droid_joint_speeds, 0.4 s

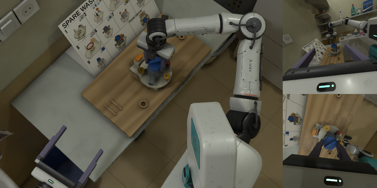R joints 131 57 -121 103 -69 89 124, 438 -312 163, 0 0 -100, -99 -11 0, 55. L joints 39 38 -5 109 -60 76 -42, 432 108 328, 7 -100 -7, -99 -6 -9, 128. Torso joints 342. Camera 90 216 1493, 22 -28 -93, -81 -58 -2

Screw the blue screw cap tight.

[0.11, -0.03, -0.16, 0.02, 0.04, -0.08, 1.81, 0.65, -0.01, 0.00, 0.00, 0.00, 0.00, 0.00, -0.01, 0.00, 0.003]
